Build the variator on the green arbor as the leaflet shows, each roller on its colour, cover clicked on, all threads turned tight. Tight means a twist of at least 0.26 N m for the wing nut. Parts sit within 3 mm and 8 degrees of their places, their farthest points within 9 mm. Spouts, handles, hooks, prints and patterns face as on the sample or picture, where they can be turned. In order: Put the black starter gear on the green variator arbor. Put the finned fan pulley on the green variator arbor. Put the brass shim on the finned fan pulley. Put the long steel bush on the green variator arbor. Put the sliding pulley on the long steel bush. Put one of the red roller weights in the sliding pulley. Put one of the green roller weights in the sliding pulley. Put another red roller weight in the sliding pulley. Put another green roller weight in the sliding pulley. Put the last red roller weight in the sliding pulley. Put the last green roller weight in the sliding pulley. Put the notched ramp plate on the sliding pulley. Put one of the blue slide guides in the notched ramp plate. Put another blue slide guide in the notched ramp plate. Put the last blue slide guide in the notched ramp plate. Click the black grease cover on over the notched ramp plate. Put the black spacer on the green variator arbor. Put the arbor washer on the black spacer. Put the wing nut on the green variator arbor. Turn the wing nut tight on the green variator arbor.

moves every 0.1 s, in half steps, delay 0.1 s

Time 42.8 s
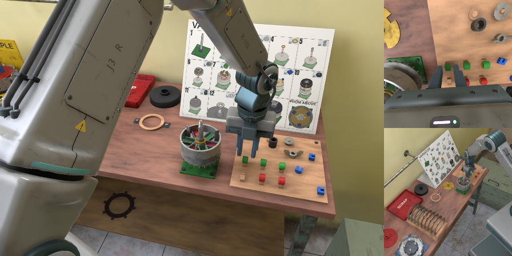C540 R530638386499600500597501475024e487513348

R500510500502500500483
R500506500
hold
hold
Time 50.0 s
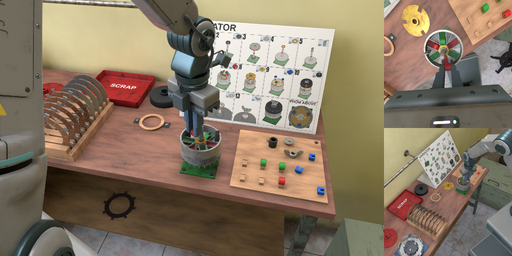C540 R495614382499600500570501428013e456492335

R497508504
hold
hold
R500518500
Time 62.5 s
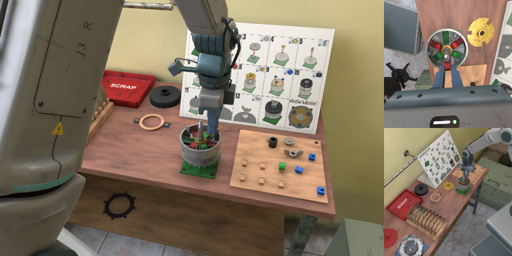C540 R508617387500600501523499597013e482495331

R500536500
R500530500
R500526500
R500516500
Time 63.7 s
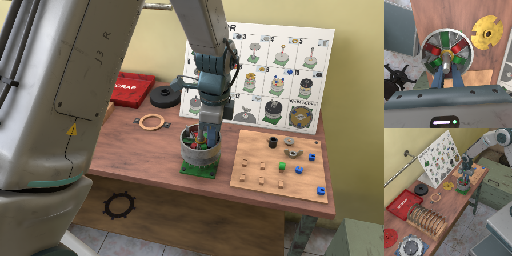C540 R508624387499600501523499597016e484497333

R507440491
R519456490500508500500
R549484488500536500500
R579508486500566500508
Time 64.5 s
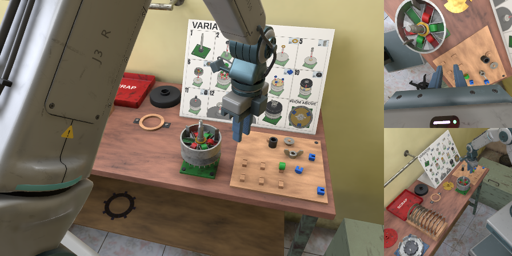C540 R529619382499600501581500559024e488500334

R587540487500610500500
R587544487500604500500
R575546487500576500500
R557542491500548498500
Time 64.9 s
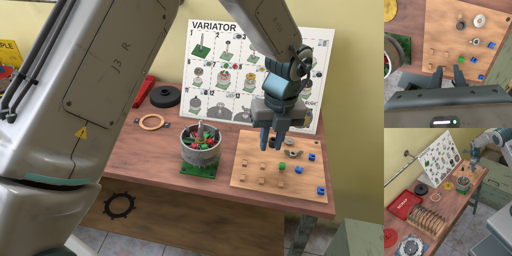C540 R547627379499600501599501487024e496510341

R530526494500522498500
R510508499
hold
hold
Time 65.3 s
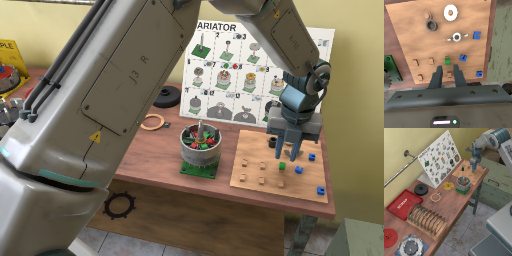C540 R552632378499600501596501473024e498514342

R498516500
R498532500
R500538500
R502532500
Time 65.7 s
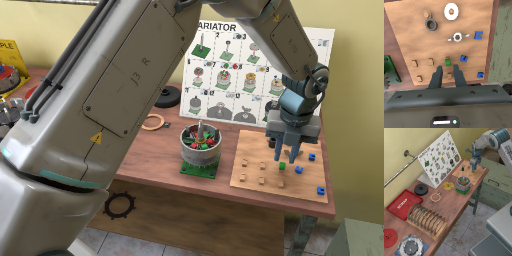C540 R552636379499600501596501473024e499517343

R500520500
R500510500500500500483
R500504500
R500504500
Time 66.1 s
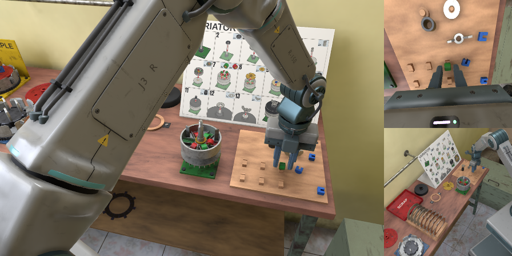C540 R552640379499600501596501473013e500518344

hold
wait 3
R500480500
R500456498
R496436500e474462487
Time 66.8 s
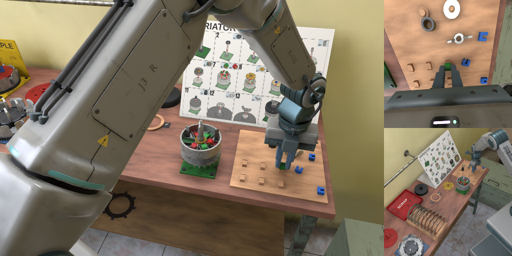C540 R552637379499600501596501473013e499516343

R488430501500504500500e468460488
R461426507500520500500e448450490
R429426509500540500500e426444491
R402436510500558500500e410444493
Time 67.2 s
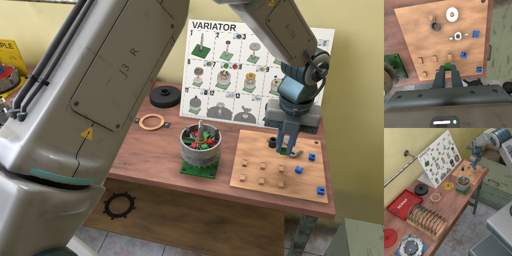C540 R547623379499600501593501464013e489506340

R390452505500570502500e404450492
R384466492500578502500e404452488
R383474480498584502500
R381482468498586500500
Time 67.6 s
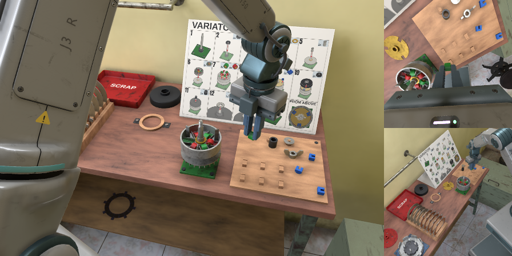C540 R524613379499600501564501423013e469495338

R385488466500584500500
R395494479500576500500
R407500501500564502500
R432508541498556502500
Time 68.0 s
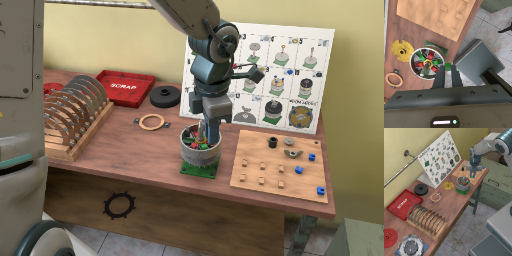C540 R501611373500600501513501401013e453490332

R456514572500548502500
R479518579500532500500
R492516563500516500500
R498510534
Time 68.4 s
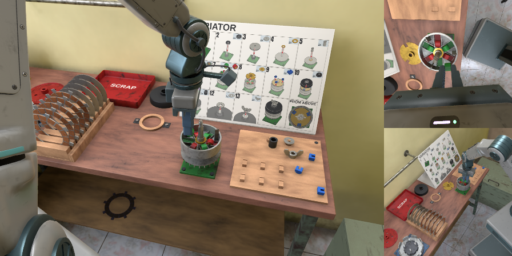C540 R493614387499600500484500401013e447497341

R501504512502502500500
hold
hold
hold
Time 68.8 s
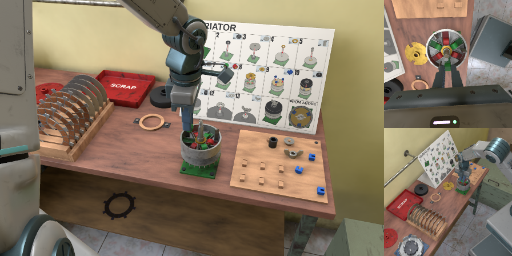C540 R493615389499600501482501402013e447498342

hold
R502516500500502500500
R502534500498502500500
R500542500
R500536500
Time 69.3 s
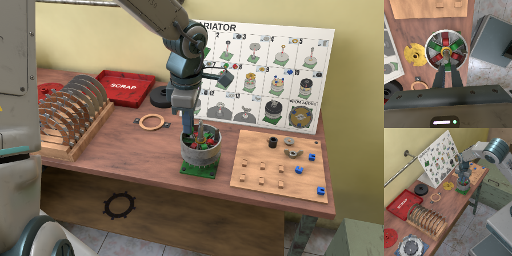C540 R493619389499600500481500402013e448501345

R500530500
R500526500
R500516500
hold
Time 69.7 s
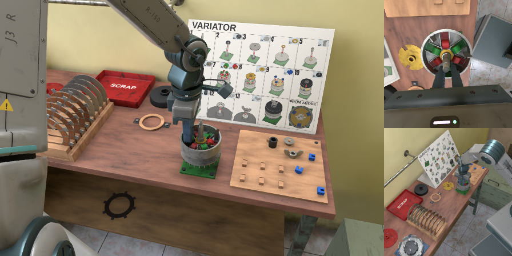C540 R493625389499600500481500402013e449503348

hold
hold
R500500500500500500510
R500500500500500500503
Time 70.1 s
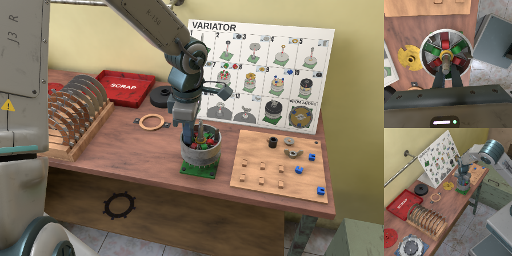C540 R493626389499600500481500402021e449503348

R500494502e492500499
R500470498
R498444496
R494436501
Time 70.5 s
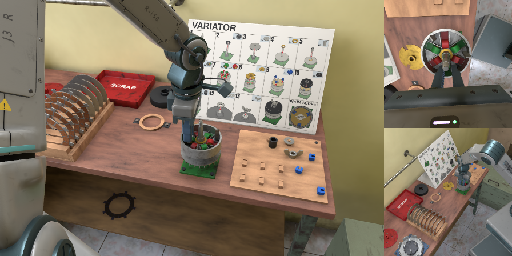C540 R493620389499600500481500402016e447500345

R492446517500500500522
R489468556500502500500
R491488594500504500500
R510522612500504500500
